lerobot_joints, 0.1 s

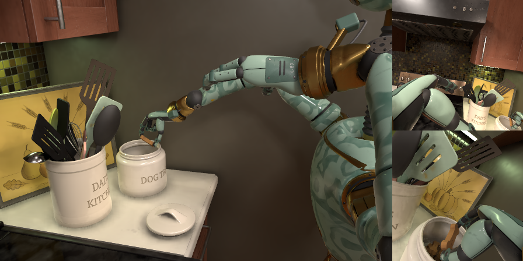R joints 130 13 10 68 118 13 -107, 612 -220 175, 36 20 -91, 87 -41 25, 31, tips 11 9 105, 13 66 105, 6 38 53. L joints 152 68 107 125 99 82 -69, 302 138 436, 49 -71 -50, -87 -43 -23, 81, tips 13 10 103, 18 -89 104, 3 -89 105. Torso joints 732. Camera 250 625 548, 22 -91 -36, -97 -24 -1
{"right_j1.pos": 129.9, "right_j2.pos": 13.3, "right_j3.pos": 9.9, "right_j4.pos": 67.8, "right_j5.pos": 118.2, "right_j6.pos": 12.7, "right_j7.pos": -107.4, "right_grip.pos": 38, "right_thumb_x.pos": 10.9, "right_thumb_y.pos": 8.9, "right_thumb_z.pos": 104.6, "right_index_x.pos": 13.2, "right_index_y.pos": 66.2, "right_index_z.pos": 105.3, "right_middle_x.pos": 5.6, "right_middle_y.pos": 38.0, "right_middle_z.pos": 52.7, "left_j1.pos": 152.5, "left_j2.pos": 67.6, "left_j3.pos": 106.7, "left_j4.pos": 124.5, "left_j5.pos": 99.5, "left_j6.pos": 82.2, "left_j7.pos": -69.2, "left_grip.pos": 100, "left_thumb_x.pos": 12.7, "left_thumb_y.pos": 10.3, "left_thumb_z.pos": 103.3, "left_index_x.pos": 17.8, "left_index_y.pos": -89.0, "left_index_z.pos": 104.3, "left_middle_x.pos": 3.4, "left_middle_y.pos": -89.5, "left_middle_z.pos": 105.3, "t1.pos": 732.4}

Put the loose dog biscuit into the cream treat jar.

{"right_j1.pos": 122.0, "right_j2.pos": 13.7, "right_j3.pos": 15.8, "right_j4.pos": 54.1, "right_j5.pos": 121.7, "right_j6.pos": 20.4, "right_j7.pos": -107.8, "right_grip.pos": 19, "right_thumb_x.pos": 11.9, "right_thumb_y.pos": 23.8, "right_thumb_z.pos": 103.3, "right_index_x.pos": 13.7, "right_index_y.pos": 51.9, "right_index_z.pos": 103.2, "right_middle_x.pos": 5.6, "right_middle_y.pos": 38.0, "right_middle_z.pos": 52.6, "left_j1.pos": 152.5, "left_j2.pos": 67.7, "left_j3.pos": 106.8, "left_j4.pos": 124.5, "left_j5.pos": 99.6, "left_j6.pos": 82.2, "left_j7.pos": -69.2, "left_grip.pos": 100, "left_thumb_x.pos": 12.7, "left_thumb_y.pos": 10.3, "left_thumb_z.pos": 103.3, "left_index_x.pos": 17.8, "left_index_y.pos": -89.0, "left_index_z.pos": 104.3, "left_middle_x.pos": 3.4, "left_middle_y.pos": -89.5, "left_middle_z.pos": 105.3, "t1.pos": 732.4}
